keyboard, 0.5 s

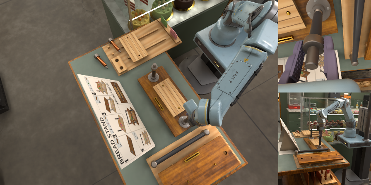R 204 694 97, 0 100 0, 49 0 -87, 31. Base. Camera 853, -5 95 32, 100 5 0

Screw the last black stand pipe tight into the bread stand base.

> a7 s2 e28 x31
